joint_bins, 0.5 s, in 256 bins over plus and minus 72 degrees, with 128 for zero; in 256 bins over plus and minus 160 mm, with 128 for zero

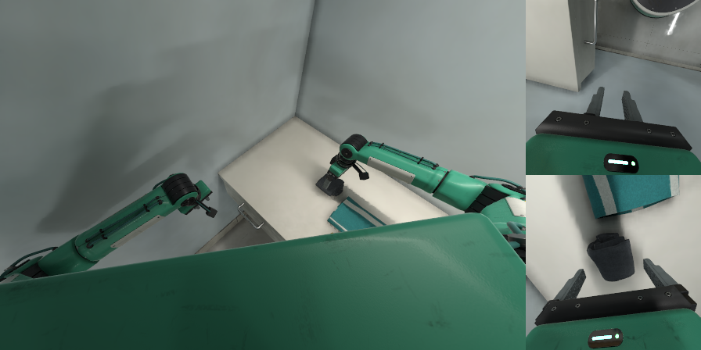R joints 32 56 -57 96 59 -75 3, 508 -383 882, 0 0 -100, -53 85 1, 110. L joints 25 41 -57 121 30 -90 98, 448 172 942, 26 -1 -97, -56 81 -16, 34. Torso joints 833. Base. Camera 123 -11 1610, 52 -8 -85, -14 -99 0

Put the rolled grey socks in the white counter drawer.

124 120 126 114 123 137 122 254 128 128 128 128 128 128 128 80 128 128 128 128
